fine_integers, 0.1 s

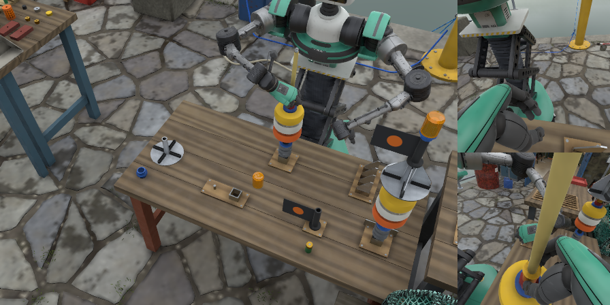R 464 -4 380, -45 1 -89, 3 100 0, 20, tips 14 29 124, 24 64 125, 7 64 125, -10 40 60, -21 40 54. L 371 256 186, -22 41 -89, 87 49 1, 18, tips 15 -30 124, 23 -63 125, 6 -64 125, -10 -40 66, -21 -39 60. Base. Camera 1692 352 1523, -58 -30 -76, -44 90 -2
46379,-376,38034,-347,-26728,-36,2000,1448,2882,12438,2353,6358,12531,670,6406,12544,-961,4029,5989,-2118,4003,5417,37067,25615,18584,-13730,-23366,-3429,1775,1465,-3049,12419,2348,-6282,12496,617,-6365,12517,-971,-4022,6580,-2131,-3918,5950,0,0,0

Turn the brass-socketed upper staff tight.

46331,-406,37999,-6418,-26040,-1604,557,1641,4621,11918,2198,5398,12247,621,5566,12234,-965,4033,5844,-2107,4057,5242,37057,25618,18572,-13734,-23363,-3436,1795,1472,-3017,12426,2348,-6301,12501,616,-6383,12525,-973,-4023,6588,-2107,-3921,5958,-13,-5,0
